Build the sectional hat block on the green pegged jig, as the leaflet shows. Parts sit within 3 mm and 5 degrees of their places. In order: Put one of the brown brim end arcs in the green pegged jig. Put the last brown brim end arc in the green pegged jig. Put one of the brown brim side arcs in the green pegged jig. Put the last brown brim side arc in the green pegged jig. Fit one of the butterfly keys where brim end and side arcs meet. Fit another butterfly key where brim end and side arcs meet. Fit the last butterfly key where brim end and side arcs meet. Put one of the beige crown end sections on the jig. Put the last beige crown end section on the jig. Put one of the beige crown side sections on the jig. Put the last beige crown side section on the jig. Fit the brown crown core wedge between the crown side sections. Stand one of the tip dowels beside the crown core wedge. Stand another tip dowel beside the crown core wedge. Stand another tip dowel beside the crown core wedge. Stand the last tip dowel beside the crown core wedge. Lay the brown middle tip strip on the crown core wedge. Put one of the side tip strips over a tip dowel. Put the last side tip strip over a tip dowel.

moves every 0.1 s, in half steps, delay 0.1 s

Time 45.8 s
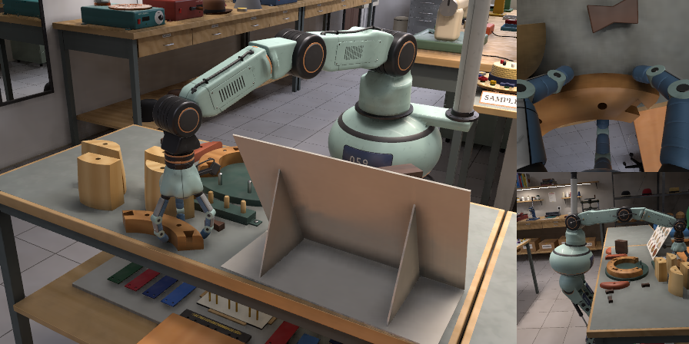C523 R461643505500600500522500402074t500455646i540523647m462522647e524559562

Rm513492499
Ri496498500m514493498
Rt500504500i493498499m517491496
Rt500506500i490498499
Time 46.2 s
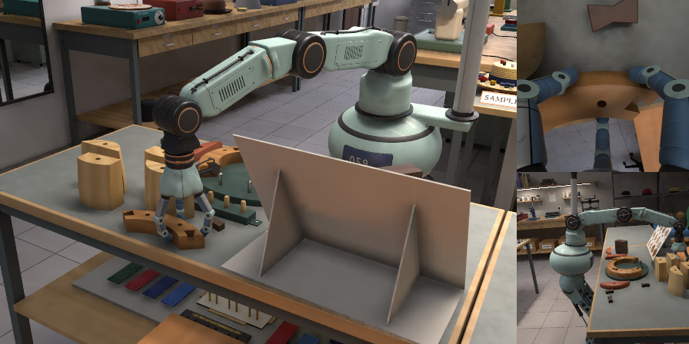C523 R461643505500600500522500402064t500458647i538520647m470517648e524559562

Rt500508499i486498498
Rt500510499i482499498m515492496
Rt500511498i480499496
hold
hold
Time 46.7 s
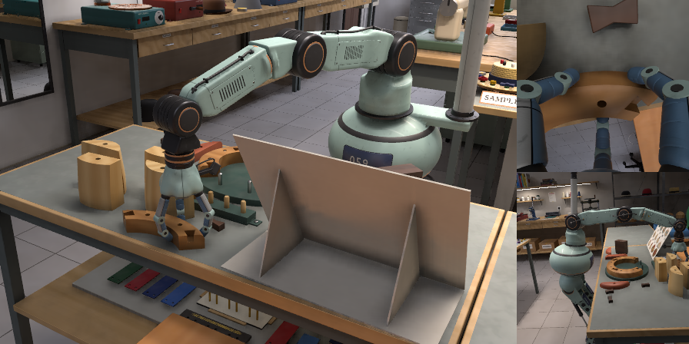C523 R462643505500600500522500402062t500461647i535521647m468518649e524559562

R500490500
R500478500
R500468500
R500466500
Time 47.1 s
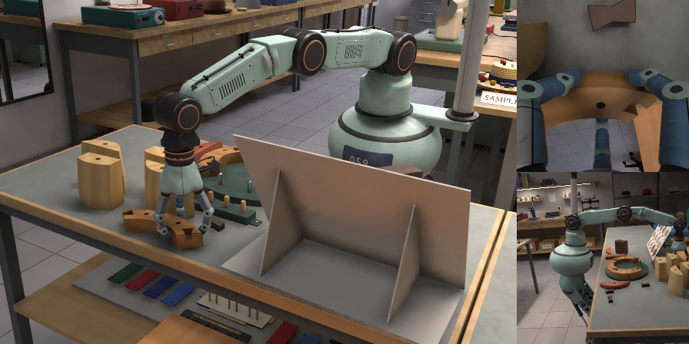C523 R462640505500600500522500402060t500463647i533521646m466518649e524557562

R500474500
hold
hold
hold
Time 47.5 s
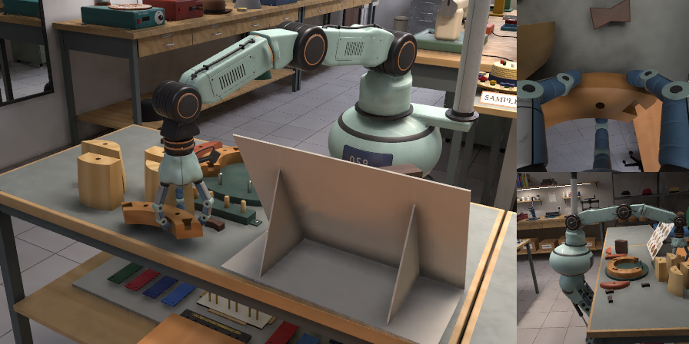C523 R462636505501600500522500402060t500463647i533521646m466518649e524555562

R500486500500500502500
R500468500
R502440500
R502416500502502500500
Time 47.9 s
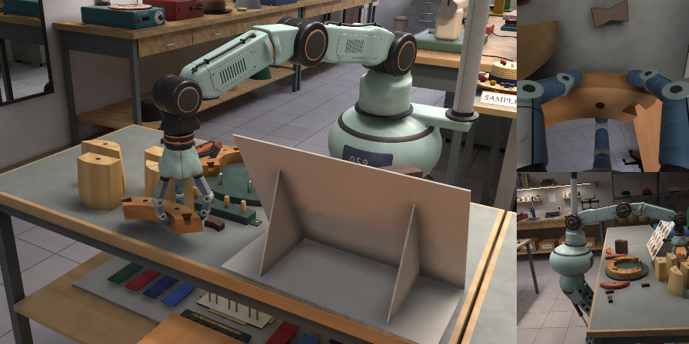C523 R462629505500600500522500402060t500463647i533521646m465518649e525550563

R500402502502508500500
R502402504500516500500
R503418506500526502500
R503438506500534502500
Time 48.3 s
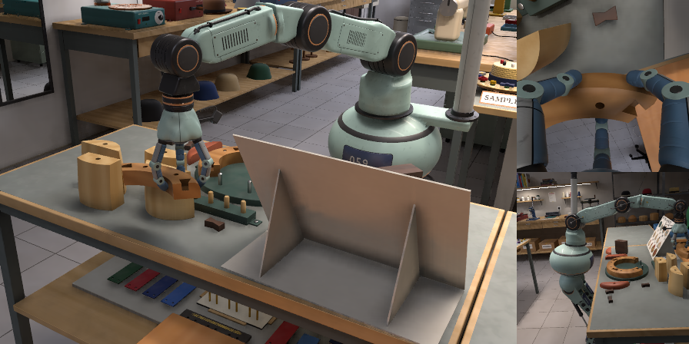C523 R462609506499600500510500400060t500463647i533521646m465518649e526542564

R505464511502538500500
R506480517502540500500
R511488525500538500500
R515492530500538500500
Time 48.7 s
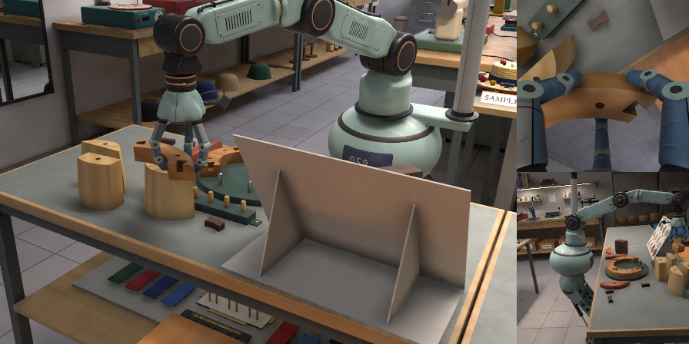C523 R464604509499600500481500402060t500463647i533521646m465518649e528533567

R518494534502538500500
R520498536502538500500
R522498537502540502500
R524498535502538502500
